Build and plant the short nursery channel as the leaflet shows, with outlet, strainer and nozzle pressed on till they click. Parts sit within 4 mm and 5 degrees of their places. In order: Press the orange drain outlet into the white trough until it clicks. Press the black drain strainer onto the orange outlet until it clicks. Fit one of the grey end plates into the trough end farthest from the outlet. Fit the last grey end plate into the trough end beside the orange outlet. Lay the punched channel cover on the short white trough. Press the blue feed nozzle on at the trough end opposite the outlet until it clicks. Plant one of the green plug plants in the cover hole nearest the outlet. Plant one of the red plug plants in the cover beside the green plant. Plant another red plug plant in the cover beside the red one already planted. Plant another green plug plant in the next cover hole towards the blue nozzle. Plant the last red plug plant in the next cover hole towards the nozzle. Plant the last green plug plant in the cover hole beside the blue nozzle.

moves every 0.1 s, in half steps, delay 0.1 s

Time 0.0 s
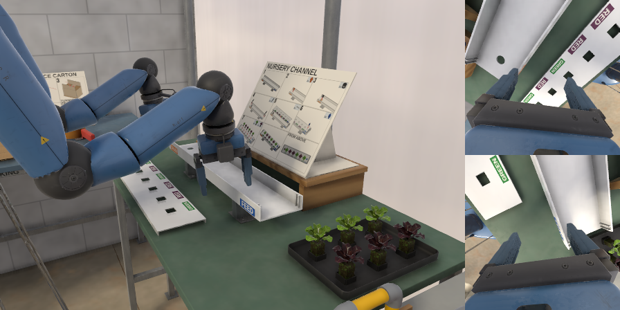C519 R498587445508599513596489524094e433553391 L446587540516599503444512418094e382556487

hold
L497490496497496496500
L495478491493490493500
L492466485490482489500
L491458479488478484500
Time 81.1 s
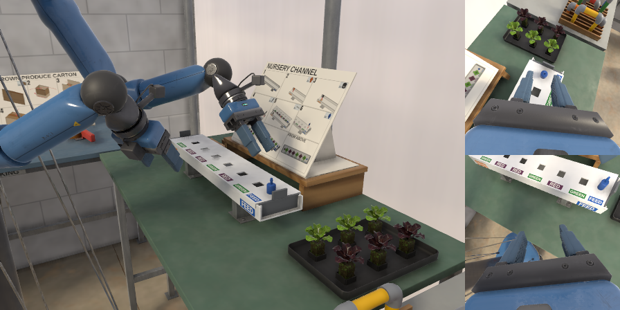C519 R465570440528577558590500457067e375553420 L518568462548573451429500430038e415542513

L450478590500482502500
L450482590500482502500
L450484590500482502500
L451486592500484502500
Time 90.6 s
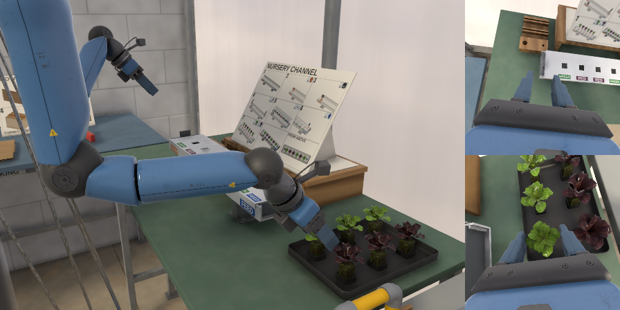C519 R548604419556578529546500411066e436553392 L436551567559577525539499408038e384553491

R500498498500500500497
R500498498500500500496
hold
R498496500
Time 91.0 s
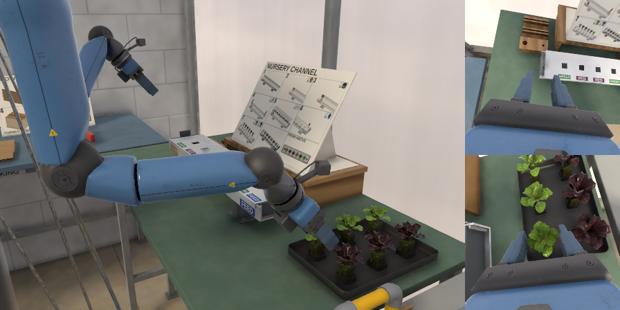C519 R548604419556578529546500411063e436553392 L436551567559577525539499408038e384553491

R498476500
R498452502500500500497
R499424504500498500496
R494404511500496500500
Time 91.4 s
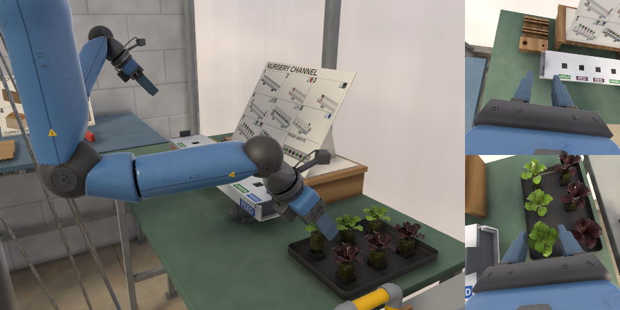C519 R548594420556578529546500411060e436553392 L436551567559577525539499408038e384553491

R484404531500490500500
R473412550500484500500
R463426568500478500500
R455442581500472500500
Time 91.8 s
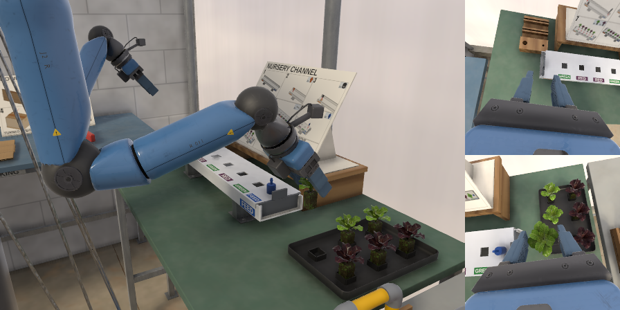C519 R542575430552578535556500417059e437553393 L436551567559577525539499408038e384553491

R448456590500470500500
R447464595500468500500
R445472597500468500500
R444478599500468502500
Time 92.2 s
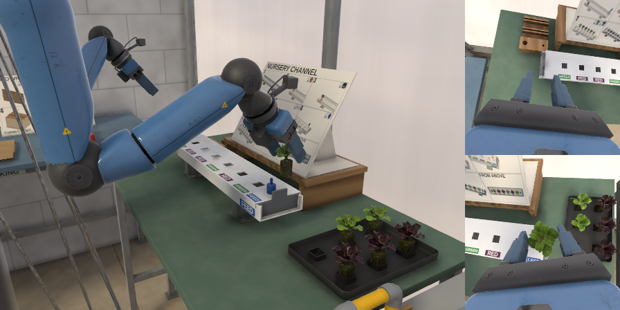C519 R531566451543578545573499432059e439553394 L436551567559577525539499408038e384553491

R444484599502466502500
R444488599502466500500
R444492599500466500500
R442494599500466502500
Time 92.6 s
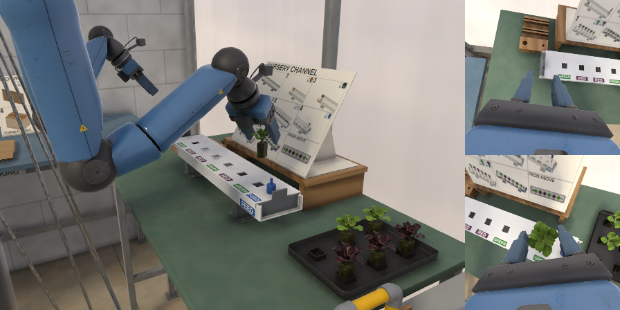C519 R518563472530578555588499452059e442553398 L436551567559577525539499408038e384553491

R441496597502468502500
R441498597502468500500
R441500597500466500500
R441502597500466502500
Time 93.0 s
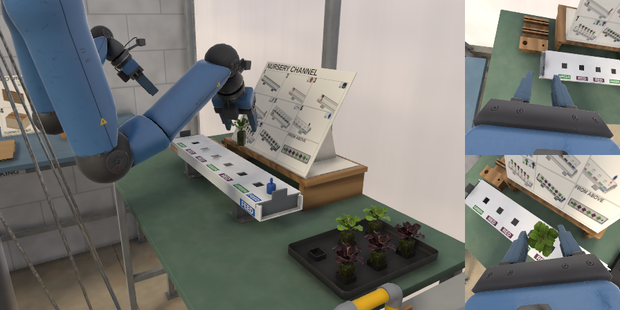C519 R506563494516578560597499476059e447551406 L436551567559577525539499408038e384553491

R441504597500466502500
R443504595502466500500
R443506595502468500500
R441510595500468500500
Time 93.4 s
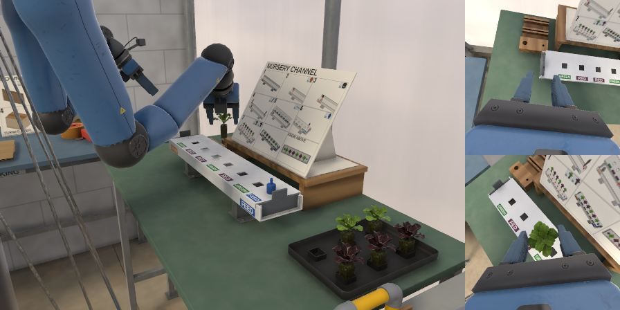C519 R493564516500578563600500501059e451548418 L436551567559577525539499408038e384553491

R443512595500466500500
R443512595502466502500
R443516593500468502500
R444522591500470500500
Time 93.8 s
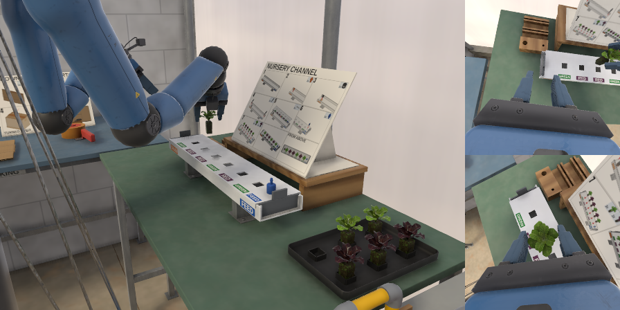C519 R481567537484578560597500526059e455541433 L436551567559577525539499408038e384553491

R448528586502470500500
R452532576502472500500
R467538553500482500500
R484540529500490500500
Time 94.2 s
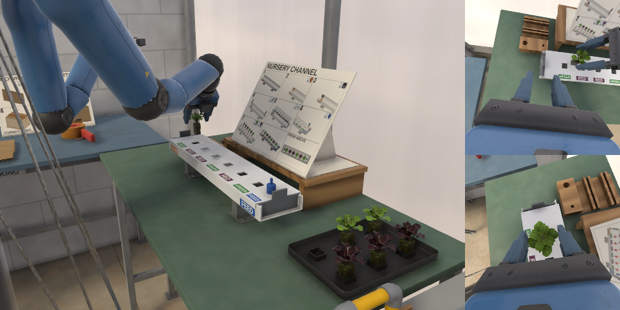C519 R471574553473578556590500544059e456532447 L436551567559577525540499408038e384553491

R494530511
R500518502
R502510498
hold
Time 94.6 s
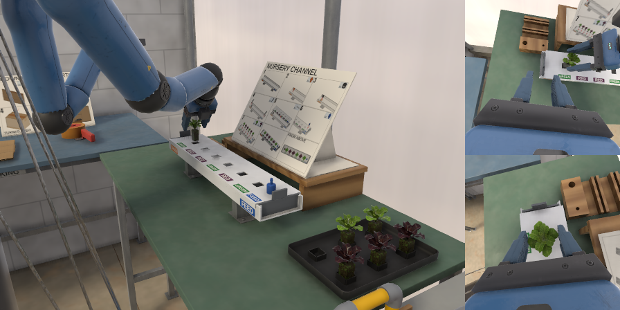C519 R470579555471578556589500546059e457530448 L436551567559577525539499408038e384553491

R500502500
hold
hold
hold
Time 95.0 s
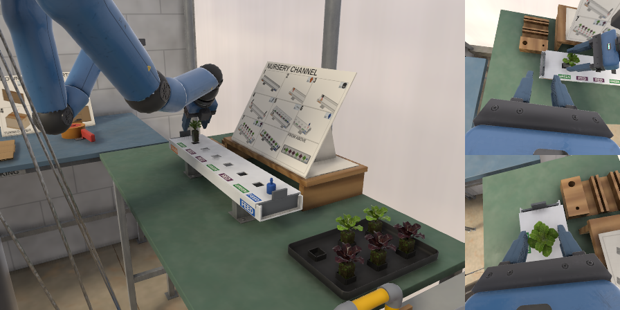C519 R470579555471578556589500546059e457530448 L436551567559577525539499408038e384553491

hold
hold
hold
R500498498
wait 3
R500512500502502500500
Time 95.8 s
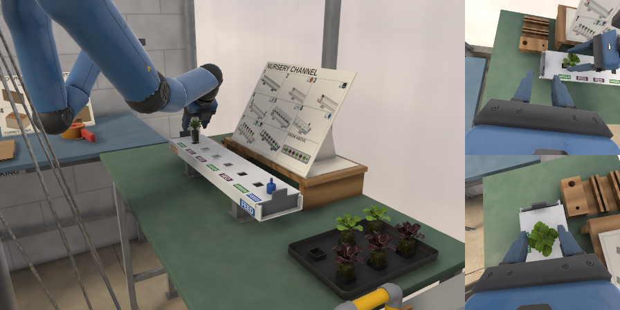C519 R470579555471578556589500546059e457531448 L436551567559577525539499408038e384553491

R498526500
R498534500500502500500
R500534502
R500530500
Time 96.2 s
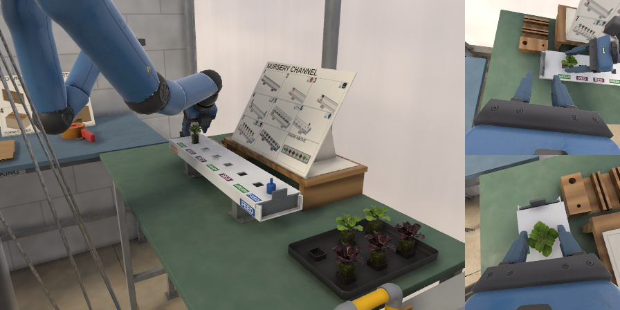C519 R470585555472578557590500544059e456531448 L436551567559577525539499408038e384553491

R500522498
R500512498
R500506500
hold
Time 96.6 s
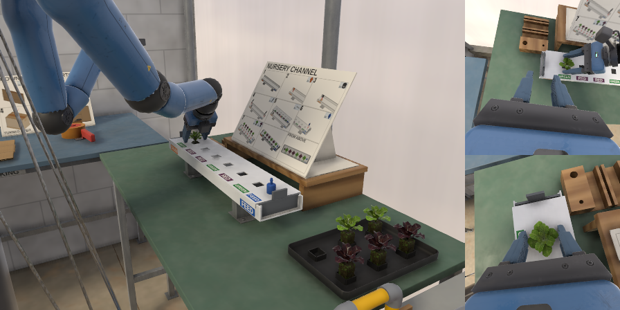C519 R470589555472578557590500544059e457530448 L436551567559577525539499408038e384553491

hold
hold
R500500500500500500515
hold
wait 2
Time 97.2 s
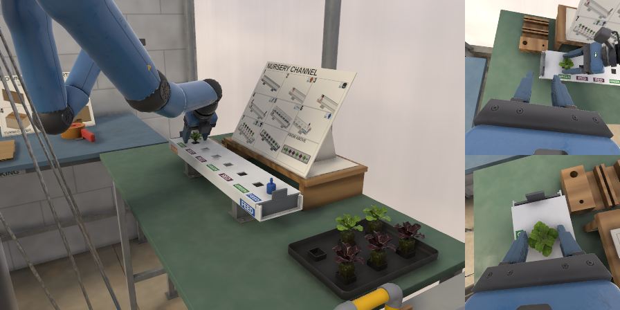C519 R470589555472578557590500544062e457530449 L436551567559577525539499408038e384553491

hold
hold
R500488498
R500466498
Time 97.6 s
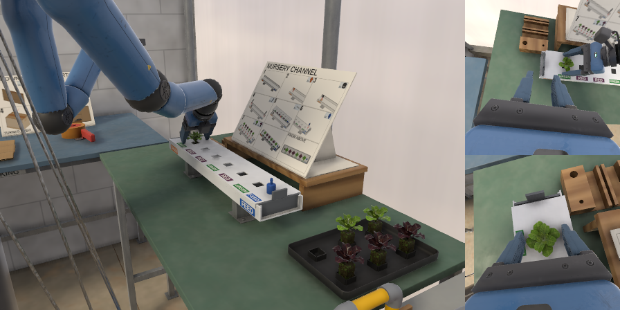C519 R470589555472578557590500544074e456530448 L436551567559577525539499408038e384553491

R503452495
R506444489500504500500
R518448471500510502500
R532460445500516502500
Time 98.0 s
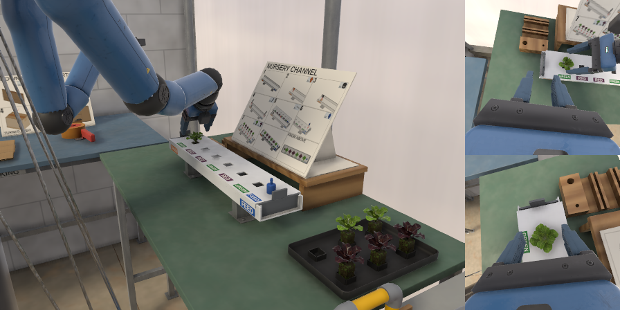C519 R471578553474578557591500542074e456534444 L436551567559577525539499408038e384553491

R546472425500522500500
R552482414500526500500
R556490409500526500500
R554494409500526500500
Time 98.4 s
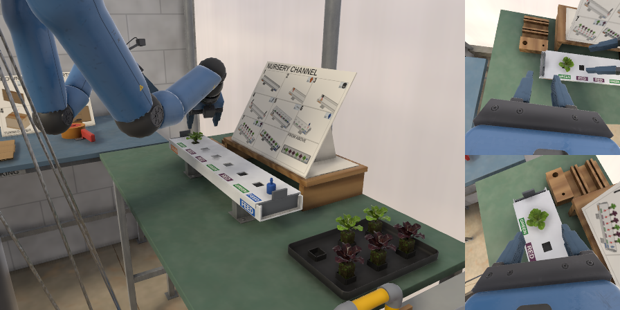C519 R481573536484577561597500526074e454543428 L436551567559577525539499408038e384553491

R554496411500526500500
R556498411498526500500
R556500409498528500500
R556500409500528500500
